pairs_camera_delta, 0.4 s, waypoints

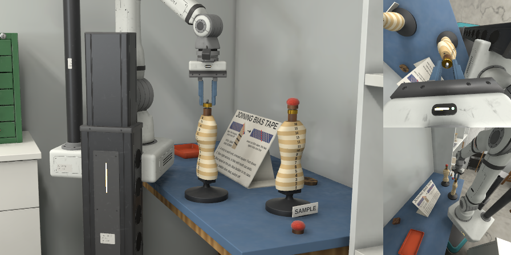R 48 -79 1658, 0 99 16, -100 0 -2, 25. Base. Camera 495, 1 -99 -17

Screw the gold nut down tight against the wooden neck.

position x=-1 y=+0 z=+0 rotation rx=-0.3 ry=+56.6 rz=+9.5 grip=-25 | base forward=+0 left=+0 turn_left=+0.0
